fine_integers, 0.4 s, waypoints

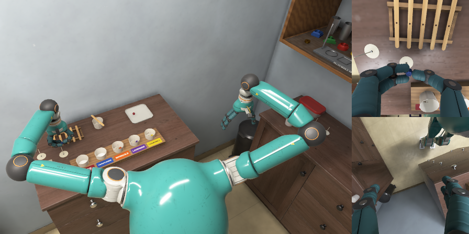R 283 -336 210, 0 0 -100, 0 100 0, 126, tips 0 -75 146, 12 74 147, -12 74 147. L 419 481 63, 0 0 -100, 27 -96 0, 4, tips 0 12 129, 12 -10 130, -12 -9 130. Base. Camera -545 149 1099, 71 -16 -69, -19 -98 4
28271,-33605,20963,-20,31410,-1,12610,0,-7489,14559,1152,7364,14674,-1151,7364,14674,41860,48052,6310,31094,4328,1,396,0,1153,12892,1152,-975,13028,-1151,-932,13040,0,0,0

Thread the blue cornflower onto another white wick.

28298,-33623,20952,-19,31414,-11,12610,0,-7487,14560,1151,7360,14675,-1152,7360,14675,41365,49167,6078,31133,4332,-22,156,0,1033,12836,1152,-822,12947,-1152,-880,12998,2,-6,0
